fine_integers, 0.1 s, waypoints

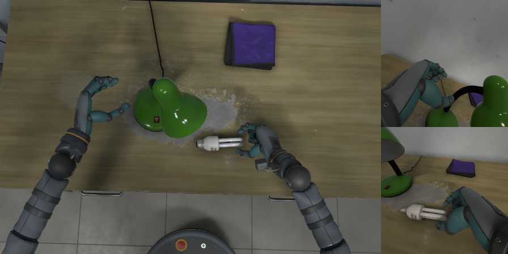R 500 -125 41, 4 59 -81, 100 -7 0, 26, tips 15 18 124, 15 75 125, 6 44 68, -10 41 60, -22 41 53. L 584 202 198, 49 -79 -37, -87 -44 -22, 52, tips 15 -13 124, 21 -80 125, 4 -80 125, -12 -81 122, -27 -83 109. Camera 304 15 1177, 20 0 -98, 3 -100 0
50027,-12544,4085,-19304,-18025,-6318,2634,1547,1833,12427,1521,7486,12520,646,4448,6763,-971,4099,5951,-2222,4107,5319,58356,20184,19773,18649,-13466,14448,5233,1519,-1295,12392,2094,-8041,12548,367,-8014,12535,-1232,-8058,12171,-2726,-8291,10936

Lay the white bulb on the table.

49779,-15516,11218,-19216,-17941,-6453,2946,1526,1588,12421,1491,7645,12514,646,4346,7382,-967,4044,6436,-2122,3907,5819,58347,20182,19759,18591,-13547,14420,5248,1527,-1333,12366,2089,-8085,12563,370,-8033,12539,-1228,-8044,12177,-2714,-8289,10937
